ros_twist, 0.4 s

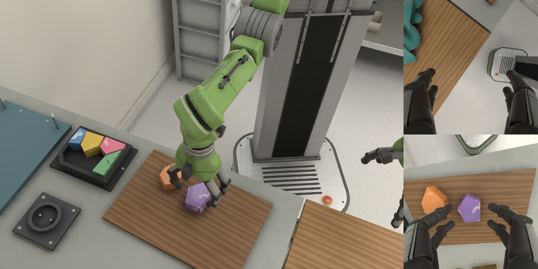R 456 -405 69, 1 -1 -100, 58 81 -1, 65, tips 18 -40 147, 18 40 147, -18 41 147, -18 -40 147. L 514 -16 126, 1 -16 -99, -99 -10 1, 126, tips 18 74 147, 18 -74 147, -18 -74 147, -18 74 147. Base. Camera 919 -421 852, -62 3 -79, 5 100 0

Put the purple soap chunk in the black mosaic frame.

right_twist: {linear: {x: -0.001, y: 0.000, z: -0.005}, angular: {x: 0.02, y: 0.02, z: -0.01}}
right_gripper: {position: 0.065}
right_thumb: {thumb_x: 0.000, thumb_y: 0.000, thumb_z: 0.000}
right_index: {index_x: 0.000, index_y: 0.000, index_z: 0.000}
right_middle: {middle_x: 0.000, middle_y: 0.000, middle_z: 0.000}
right_ring: {ring_x: 0.000, ring_y: 0.000, ring_z: 0.000}
left_twist: {linear: {x: -0.002, y: 0.001, z: 0.001}, angular: {x: 0.00, y: 0.00, z: 0.00}}
left_gripper: {position: 0.126}
left_thumb: {thumb_x: 0.000, thumb_y: 0.000, thumb_z: 0.000}
left_index: {index_x: 0.000, index_y: 0.000, index_z: 0.000}
left_middle: {middle_x: 0.000, middle_y: 0.000, middle_z: 0.000}
left_ring: {ring_x: 0.000, ring_y: 0.000, ring_z: 0.000}
cmd_vel: {linear: {x: 0.000, y: 0.000}, angular: {z: 0.000}}
